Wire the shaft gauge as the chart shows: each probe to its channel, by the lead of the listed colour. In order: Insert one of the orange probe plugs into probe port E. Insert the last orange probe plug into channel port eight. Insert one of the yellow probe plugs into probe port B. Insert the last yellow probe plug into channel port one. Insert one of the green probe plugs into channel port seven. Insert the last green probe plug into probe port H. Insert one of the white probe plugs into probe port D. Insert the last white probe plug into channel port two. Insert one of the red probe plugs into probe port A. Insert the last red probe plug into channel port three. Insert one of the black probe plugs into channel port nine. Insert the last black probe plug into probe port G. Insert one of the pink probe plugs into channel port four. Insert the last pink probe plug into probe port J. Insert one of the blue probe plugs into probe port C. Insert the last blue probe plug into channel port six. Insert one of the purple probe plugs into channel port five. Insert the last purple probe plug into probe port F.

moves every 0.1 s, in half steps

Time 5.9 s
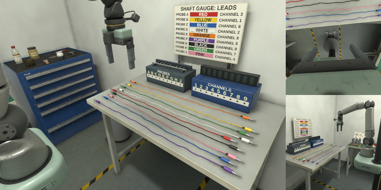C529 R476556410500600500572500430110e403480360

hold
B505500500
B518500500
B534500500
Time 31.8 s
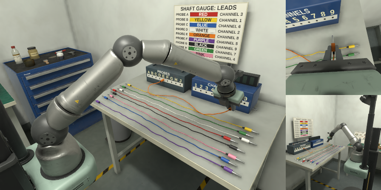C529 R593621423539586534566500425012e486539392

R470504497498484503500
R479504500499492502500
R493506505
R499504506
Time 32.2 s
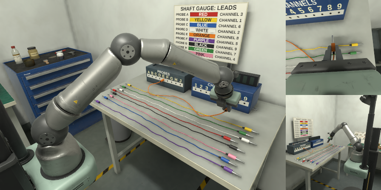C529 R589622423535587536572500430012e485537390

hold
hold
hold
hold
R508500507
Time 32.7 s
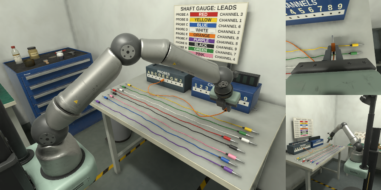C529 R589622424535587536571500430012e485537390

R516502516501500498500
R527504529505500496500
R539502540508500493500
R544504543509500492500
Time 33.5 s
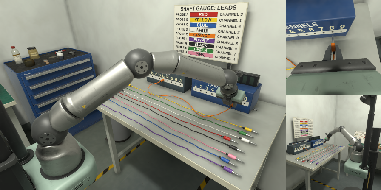C529 R602627438541580543572500430012e494550394

R515518513
R516508516
R518502517
R518500517
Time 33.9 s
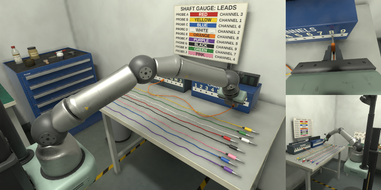C529 R606628441542580543572501430012e496556396

R518500517
R516500516
R518500517
R520500518
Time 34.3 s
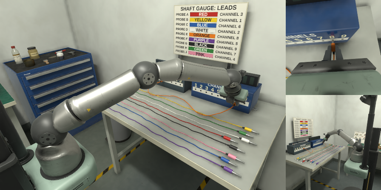C529 R608628444540581543572501431013e498563398

R520500518
R520500521
R519502520
R516502516
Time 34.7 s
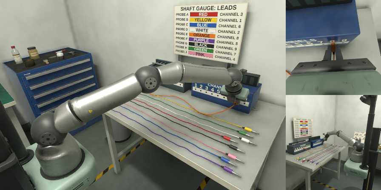C529 R610628446540581543572501431012e500568399

R514502512
R510502510
R506502506
R503502502
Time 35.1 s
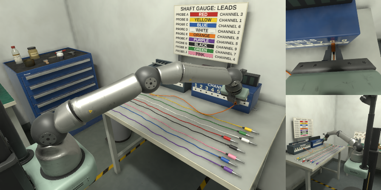C529 R610628446541581543572500431012e500568399

R498502499
hold
R498500499501500498500
hold
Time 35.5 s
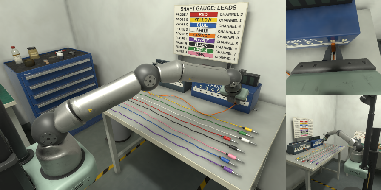C529 R610628446542580543572500430012e499565399

hold
R498500499500500500510
hold
hold
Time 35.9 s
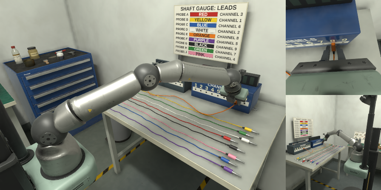C529 R610628446542580543572500430022e499565399

hold
hold
R497492496
R495480493
R486458488
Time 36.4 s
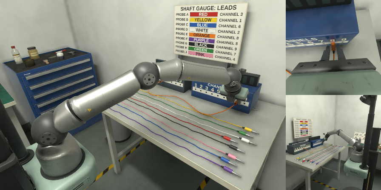C529 R609626445542580543572500430022e498563398

R475446488500498500500e476442498
R451446505500494500500e463426504
R430462532499488502500
R416478551497482501500
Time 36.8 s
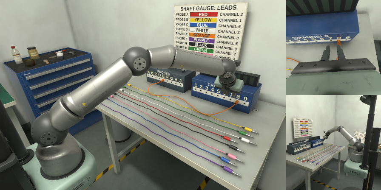C529 R599616447540580545575500434022e490548399

R413494561497476501500
R413502566497472501500
R413504566497470501500
R413502566497468501500
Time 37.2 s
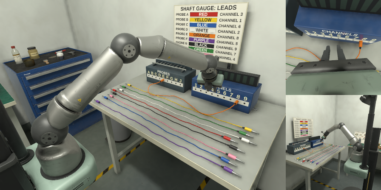C529 R582615459532581550585499447022e482537400

R413502566497468501500
R413502566497468501500
R413502566497470501500
R413502566497470501500
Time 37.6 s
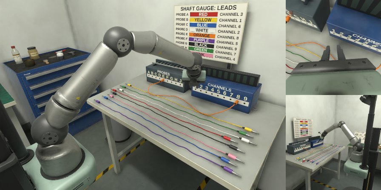C529 R563616473519582554595498469022e477533402

R410502566497468501500
R414502564497468501500e477492524
R414500564497470501500
R413502566497470501500
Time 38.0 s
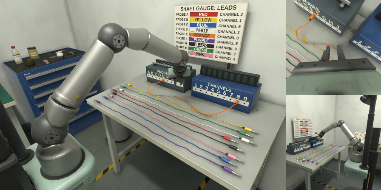C529 R541616490505583555600497496022e472530407

R414502564497468501500
R413502566497468501500
R415502565497470501500
R414502564497470501500
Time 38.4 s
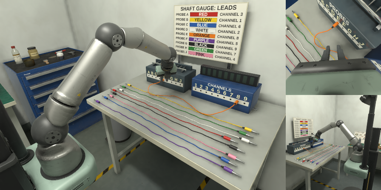C529 R524616502493584554599498517022e469531413

R414502564497470501500
R414502564498470499500
R415502565498470499500
R414502564497470501500
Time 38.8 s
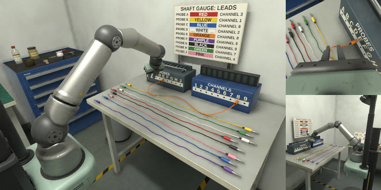C529 R503617518480585548591498542022e466534421

R414502564497470501500
R415502565497470501500
R416502563497470501500
R415502562498474499500e472530553
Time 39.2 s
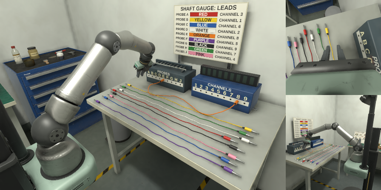C529 R486617530470586541581499559022e462540432

R417504561500478500500e469530551
R426516555500484500500
R442532546500492500500
R463540530500496500500
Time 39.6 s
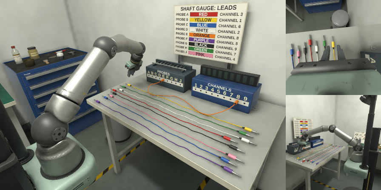C529 R468621544465587535571500571022e456547442

R483544514
R494536503
R497522501
R500508500
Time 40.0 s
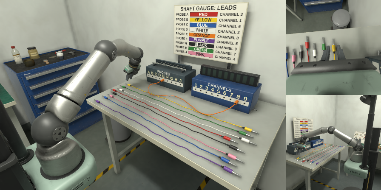C529 R465629546464587535570500571022e456551444

hold
hold
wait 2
R500508500
R500516500
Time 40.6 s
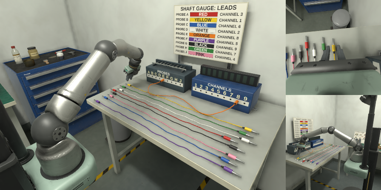C529 R465629546465587535570500571022e456551444

R502528501
R502536501
R500540500500498500500
R498534499
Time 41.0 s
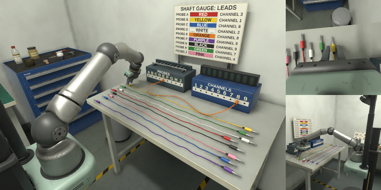C529 R465636546464587535570500572022e458554445

R500526500
R500516500
R500506500
hold
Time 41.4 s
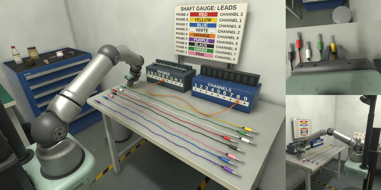C529 R465640546464587535570500572022e458556446

R500500500500500500478
hold
hold
hold
R500498500
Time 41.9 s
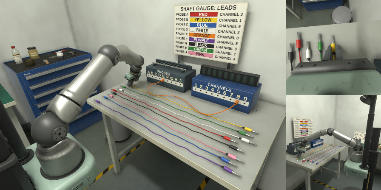C529 R465640546464587535570500572012e458556446

R500490500
R500480500500502500500
R500470500500508500500
R500462500500516500500
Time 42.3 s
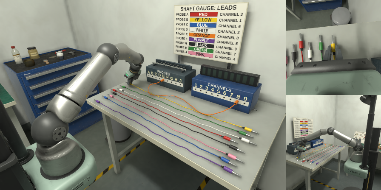C529 R465636546465587536572500570012e457553445

R501464498500524500500
R502470497500530500500
R502472497500534500500
R503474495500536500500
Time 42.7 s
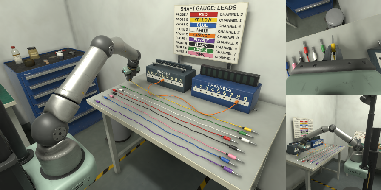C529 R466630546472586542583500556013e453544441

R503476495500534500500
R508476493500534500500
R510478490500534500500
R510480487500534500500
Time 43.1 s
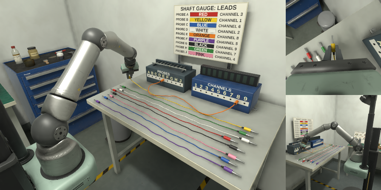C529 R467624544486586548596500528012e447536438

R512484484500536500500
R514488483500536500500
R515492481498534499500
R515494481498534499500
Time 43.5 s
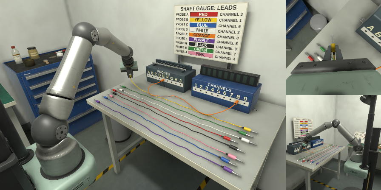C529 R470621540499587550600500502012e440530436

R516496479500536500500
R516500479500536500500
R516502479498534499500
R515504481498534499500
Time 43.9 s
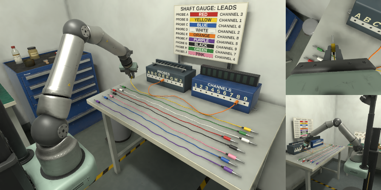C529 R473621536511587549598500478012e431527435

R514504478500534500500
R514504478500534500500
R516504479500536500500
R515504481500536500500
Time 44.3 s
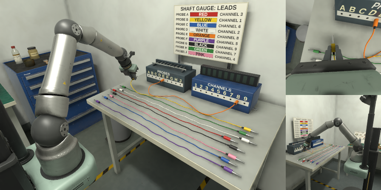C529 R477622531525587543587500450012e423527437

R515502481500532500500e453512515
R515502481498528499500e460512514
R517506482498522499500e476508510
R522506480501516498500e490504506
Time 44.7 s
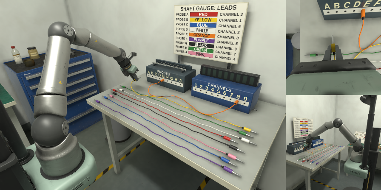C529 R481623527533587537574500433012e415529440

R519506487
R513504498500502500500
R508504502
hold
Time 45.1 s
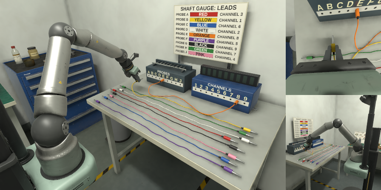C529 R484624525535587536571500430012e416530440

hold
hold
hold
R507500508
R516500516
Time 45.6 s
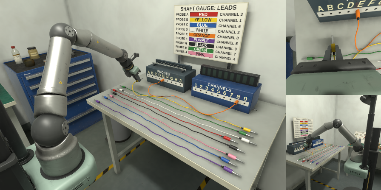C529 R485624527535586536572500430012e416530441

R528500527
R538500538
R543504545
R542506544500500500500
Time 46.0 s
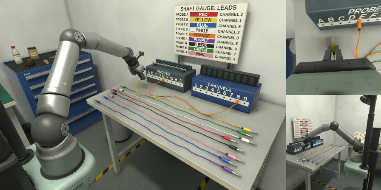C529 R493624535535587536571500430012e422537446

R533512535
R525520525
R518520517
R515516513
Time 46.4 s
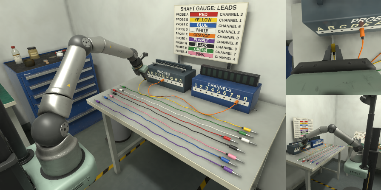C529 R499628540535587536571500430012e427544451

R514508515
R515502518
R518500517
R518500517
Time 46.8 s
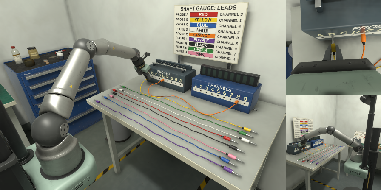C529 R502629544535587536572500430012e430549453

R517502519
R518500517
R516502516
R516502516
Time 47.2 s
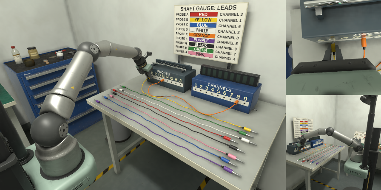C529 R504629546534587535571500430012e434553455

R517502519
R514502515
R512502511
R512502511
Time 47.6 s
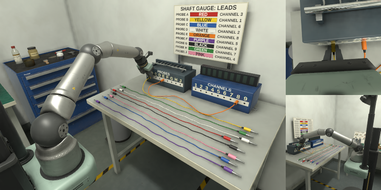C529 R506629548534587535571500430012e435556456

R508502509
R506502506
R502502501
R499502497
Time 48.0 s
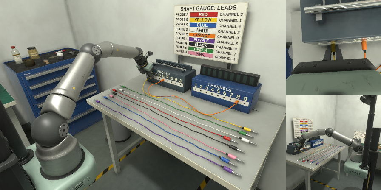C529 R506629548535587536572500430012e435555455

R497502496
hold
hold
R499500497499500502510
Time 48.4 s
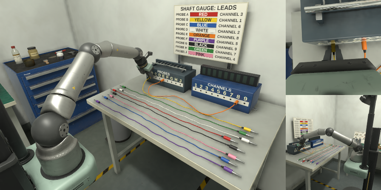C529 R506629548535586536572500430012e435554455

hold
R498500499
hold
R498496499
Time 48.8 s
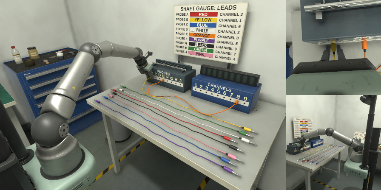C529 R505629547534587536572501430022e435554455

R496486495
R492470489
R487452481500502500500
R497446464500504500500
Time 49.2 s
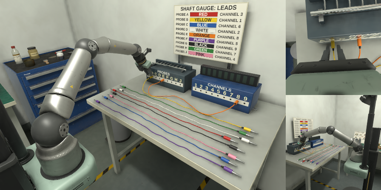C529 R504622545535587536571500430022e433549453

R516452443500508500500
R540468424498514499500e491456472
R558486418498522499500
R565500417500526500500
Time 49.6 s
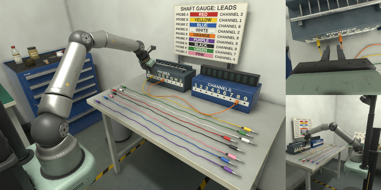C529 R513615528539587531561500421022e431539447

R569502415500530500500
R567502414500532500500
R566502415500530500500
R567502414500530500500
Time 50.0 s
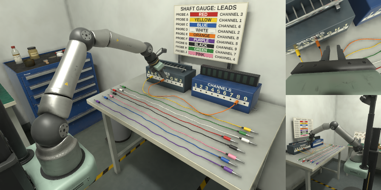C529 R528616509545587521542501409022e434536443

R568502416498532499500
R567502418498532499500
R566502415499530502500e522510501
R567502414500530500500
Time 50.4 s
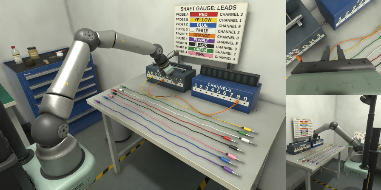C529 R541616492548587511522500402022e438537443

R566502415500532500500
R566502415500532500500
R568500416500530500500
R567502418498530499500
